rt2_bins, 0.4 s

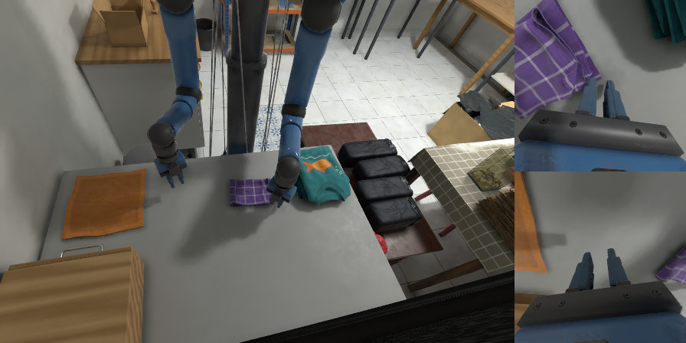R 408 -207 81, 11 8 -99, -59 81 0, 26. L 424 180 31, 0 0 -100, 47 88 0, 16. Base. Camera 921 42 900, -59 5 -81, -6 99 10

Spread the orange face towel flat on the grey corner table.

0 128 128 128 128 128 128 182 138 128 154 128 128 152 202 128 128 128
